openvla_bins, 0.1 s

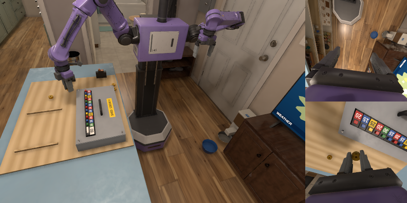R -474 -75 927, -9 75 65, 79 45 -41, 25. L 310 -295 1028, -9 75 66, 95 -14 29, 94. Base. Camera 1562, 9 -75 -66

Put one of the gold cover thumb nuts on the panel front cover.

129 125 132 131 100 103 1 128 128 128 128 128 128 255 128 128 128
